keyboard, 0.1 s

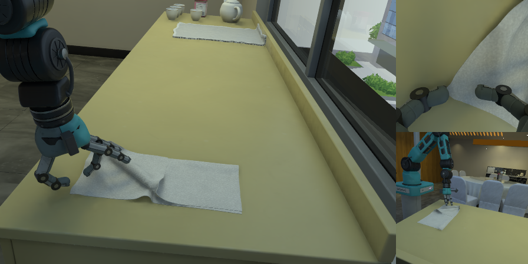R -177 370 521, 17 98 12, 79 -21 58, 24, tips 0 -20 108, 19 86 108, 0 19 109, -19 86 108. Camera 385, 4 45 89, 100 -8 0

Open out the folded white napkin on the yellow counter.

> a1 r6 j1
